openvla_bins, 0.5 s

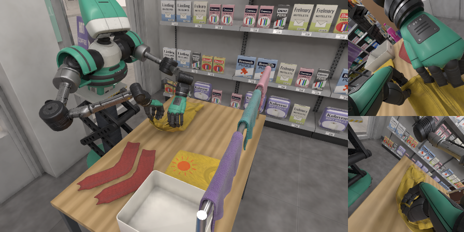R -110 10 1053, 2 84 54, 50 -48 72, 2, tips 16 42 122, 21 57 124, 4 61 124, -12 57 122, -28 59 109. L -1 37 1004, 1 83 55, 40 -51 76, 0, tips 16 -41 123, 21 -56 125, 5 -56 125, -13 -52 121, -27 -54 109. Base. Camera 666, -2 -84 -55

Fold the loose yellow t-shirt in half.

141 91 134 128 128 128 0 128 128 128 128 128 128 128 128 128 128 128 128 128 128 128 141 91 133 128 131 130 0 128 128 128 128 128 128 128 128 128 128 128 128 128 128 128 128 128 128
